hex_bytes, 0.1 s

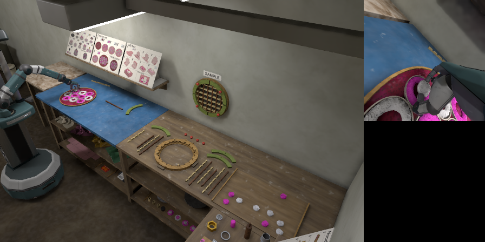R -1133 1374 2438, 0 100 0, 56 0 83, 22, tips 17 22 107, 17 73 108, 6 45 63. Base. Camera 1393, -1 59 81, 100 1 0

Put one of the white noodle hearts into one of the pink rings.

7FF7FF7C0800800800B307F17EA8037FA81D801800800817800800800
